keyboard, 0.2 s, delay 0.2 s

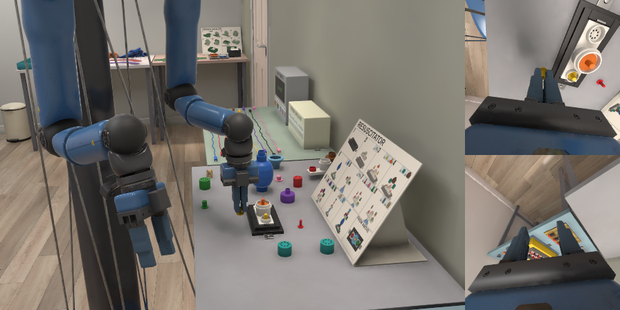R -149 444 745, 23 94 -26, 42 15 90, 52. L 5 551 1159, 0 100 -1, 98 0 20, 8. Base. Camera 623, -1 33 94, 100 3 0

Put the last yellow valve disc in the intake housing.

L> d21 r1 w34 x3
